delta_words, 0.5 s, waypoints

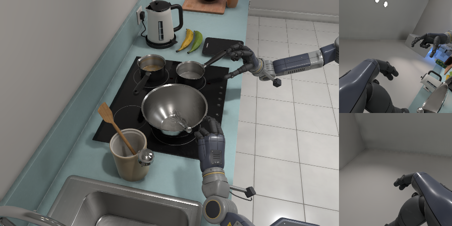R 196 596 773, -90 1 -44, -1 -100 0, 90, tips 15 -6 124, 24 99 126, 6 99 125, -10 40 66, -22 39 60. L 91 652 510, -27 42 87, -22 85 -48, 70, tips 14 -4 124, 24 -89 126, 6 -89 126, -10 -41 65, -22 -39 60. Camera 891, -2 74 68, 100 2 0

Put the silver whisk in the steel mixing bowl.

R right 0 tipaway 0 open 1t500500500i500499500m500500500r500500500l500500500 L right 12 up 23 near 14 tipaway 0 open 1t500500500i500500500m500500500r500501500l500500500
